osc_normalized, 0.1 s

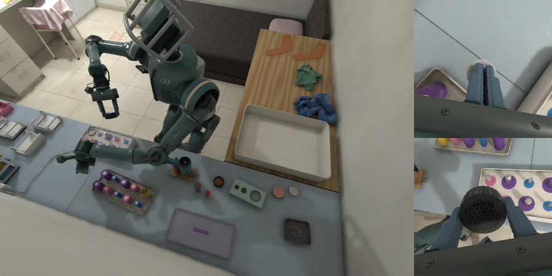R 365 -119 232, 32 52 -79, 76 -64 -12, 57. L 624 -31 96, 38 -27 -89, -58 -81 0, 3. Base. Camera 441 648 1005, -37 -37 -85, -72 69 1

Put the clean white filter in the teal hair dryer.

[0.000, 0.000, 0.000, 0.000, 0.000, 0.000, 0.14, -0.033, 0.013, 0.042, 0.001, -0.009, -0.046, 1.00, 0.000, 0.000, 0.000]
